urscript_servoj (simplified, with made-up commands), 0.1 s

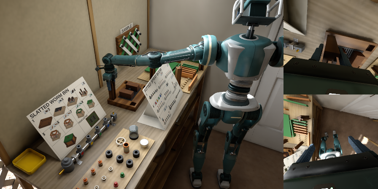R joints 143 25 -112 87 -43 97 -124, 404 -103 1332, 0 0 -100, 0 -100 0, 110. L joints 104 110 -108 35 -89 84 -4, 24 817 991, 0 -1 -100, 94 -34 0, 48. Torso joints 486. Base. Camera -1196 510 1835, 80 7 -59, 7 -100 -1
right: servoj([2.5026, 0.4312, -1.9471, 1.5268, -0.7524, 1.6951, -2.1572])
right: rq_move(0)
left: servoj([1.8124, 1.9260, -1.8798, 0.6126, -1.5519, 1.4632, -0.0732])
left: rq_move(144)
set_torso([0.486])
set_base([0.000, 0.000, 0.0000])

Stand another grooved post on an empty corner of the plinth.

left: servoj([1.7875, 1.9279, -1.8452, 0.6205, -1.5569, 1.4762, -0.0694])
set_base([0.000, 0.000, -0.0001])
